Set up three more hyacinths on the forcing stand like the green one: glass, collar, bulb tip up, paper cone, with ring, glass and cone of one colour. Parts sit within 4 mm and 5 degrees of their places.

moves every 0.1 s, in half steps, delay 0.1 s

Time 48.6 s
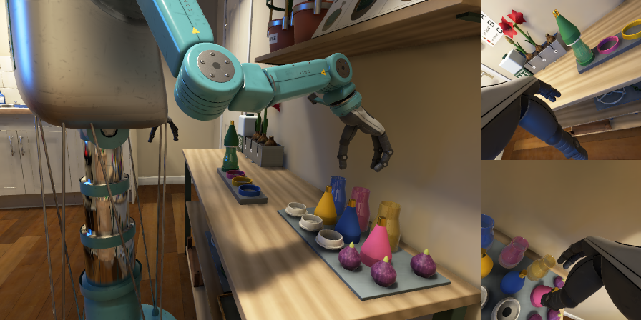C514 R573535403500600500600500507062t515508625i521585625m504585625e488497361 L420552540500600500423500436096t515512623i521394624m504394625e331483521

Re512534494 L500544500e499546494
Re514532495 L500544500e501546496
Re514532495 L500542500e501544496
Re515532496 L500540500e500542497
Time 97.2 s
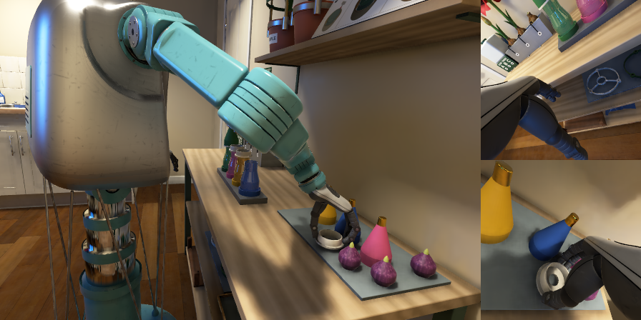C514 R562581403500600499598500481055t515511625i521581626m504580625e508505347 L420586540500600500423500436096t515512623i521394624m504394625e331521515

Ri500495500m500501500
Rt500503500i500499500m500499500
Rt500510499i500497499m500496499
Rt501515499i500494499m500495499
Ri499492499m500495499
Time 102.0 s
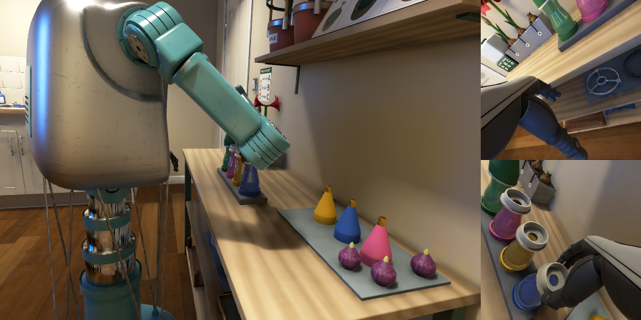C514 R514552481500600500572500570058t516509625i521582626m504582625e514524395 L420586540500600500423500436096t515512623i521394624m504394625e331521515

R501486498
R502472497501502498500
R513470480500506500500
R523478457500508500500
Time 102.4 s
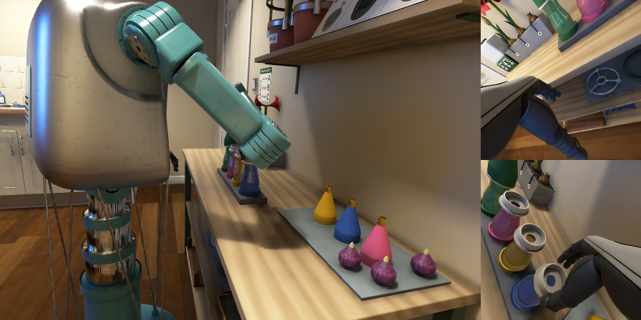C514 R514548480500600501572499569067t516506625i521587626m504587625e516523395 L420586540500600500423500436096t515512623i521394624m504394625e331521515

R536488432500514500500
R547494415500518500500t500501500i500498500m500498500
R551498406500518500500t500504500i500496500m500495500e507464402
R551502406500518500500e505454398
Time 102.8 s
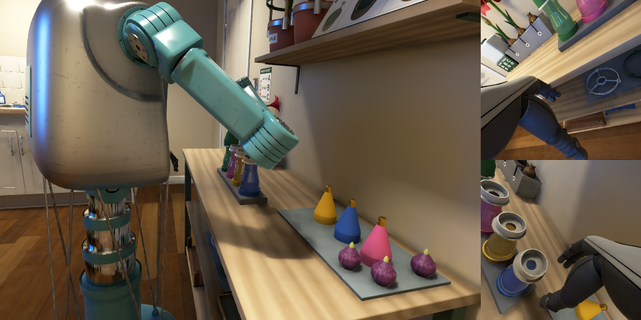C514 R521546468500600501578500562066t516506625i521587626m504587625e517520384 L420586540500600500423500436096t515512623i521394624m504394625e331521515

R551504406499520502500t500504500
R551504406499520502500t500501500i500499500
R554504406498518499500t500506500i500495500m500498500
R554506406498518499500t499499500i500499500m501500500
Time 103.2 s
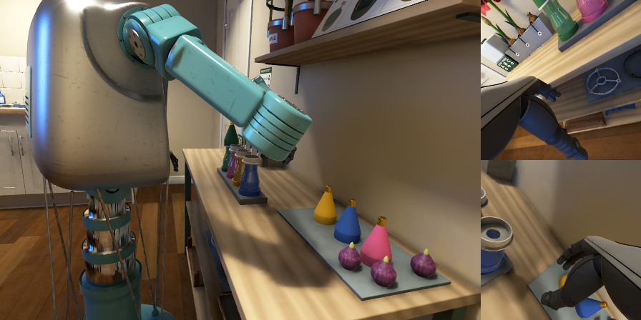C514 R533546445500600500587500549058t516510625i521583626m504583625e516506357 L420586540500600500423500436096t515512623i521394624m504394625e331521515

R551508406500520500500t500505500i500497500m500498500
R551508406500520500500t499499500i500502500m500501500
R553508407500518500500
R553508407500518500500
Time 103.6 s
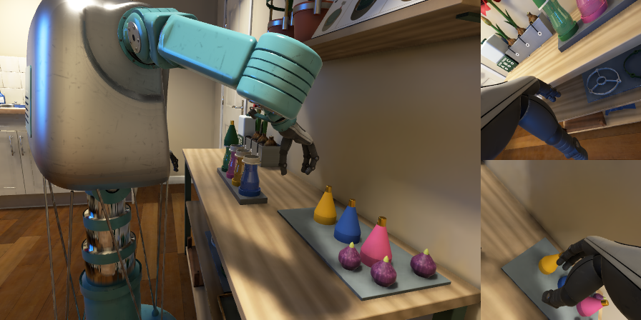C514 R544548425500600500593500537054t515513625i521581626m504582625e513483343 L420586540500600500423500436096t515512623i521394624m504394625e331521515

R554508406500520500500
R554510406500520500500
R554510406498520499500
R553512407498518499500
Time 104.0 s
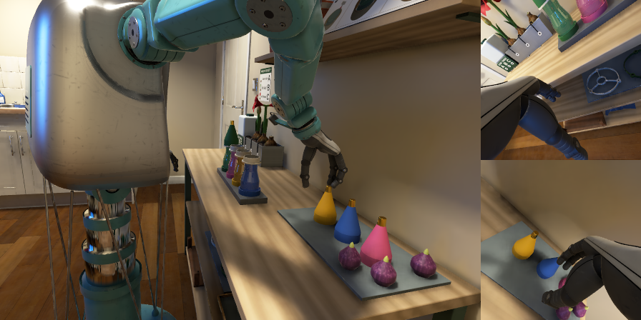C514 R556550405500600501597500524056t515511625i521583626m504583625e511461341 L420586540500600500423500436096t515512623i521394624m504394625e331521515

R555512408500518500500
R556516410500520500500
R558522411500520500500
R557528415500518500500
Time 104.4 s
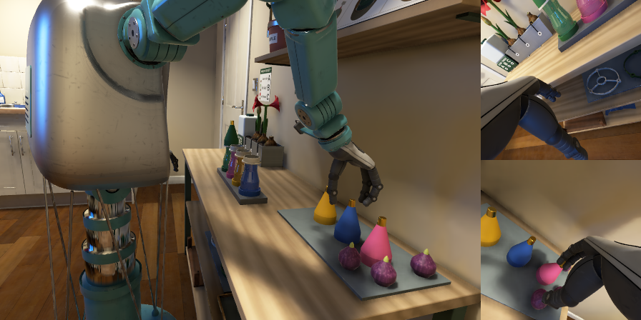C514 R567553386500600501600500510056t515511625i521583626m504583625e509456341 L420586540500600500423500436096t515512623i521394624m504394625e331521515

R551544426498516499500
R543558440498514499500
R529560462
R513550482500504500500
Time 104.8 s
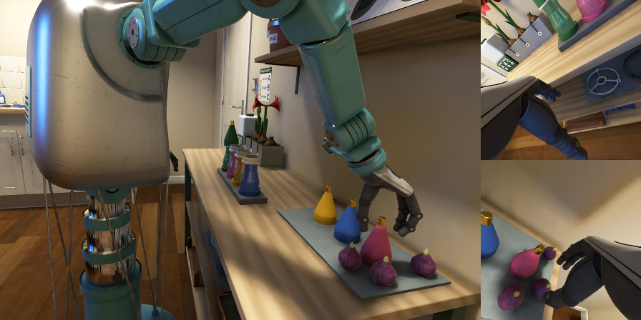C514 R577561373500600500600500500056t515511625i521583626m504583625e510463340 L420586540500600500423500436096t515512623i521394624m504394625e331521515

R504530495
hold
hold
hold
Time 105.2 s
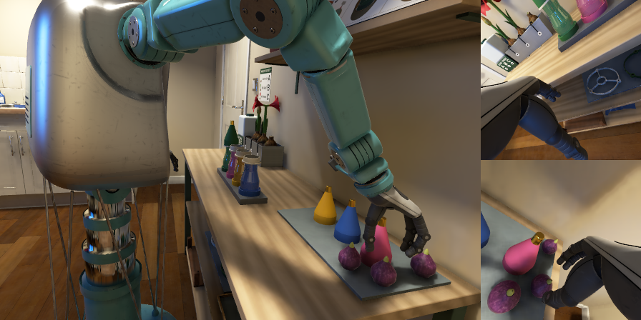C514 R578568370500600500600500498056t515511625i521583626m504583625e511470340 L420586540500600500423500436096t515512623i521394624m504394625e331521515

R500514500
R500528500
R500544500
R500550500t500502500i500497500m500497500
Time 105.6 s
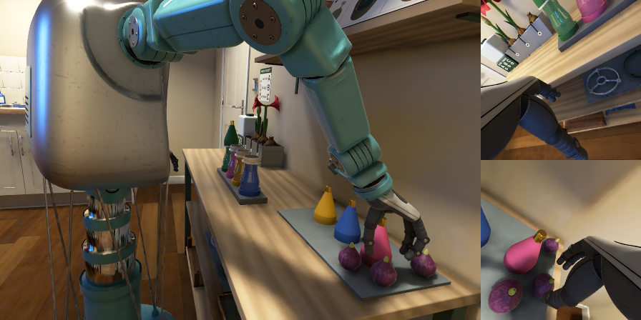C514 R578572370500600500600500498056t515511625i521583626m504583625e511475340 L420586540500600500423500436096t515512623i521394624m504394625e331521515

R500544500t500504500i500495500m500495500
R500530500m500495500
R500516500t500504500i500495500m500495500
Rt500504500i500494500m500495500
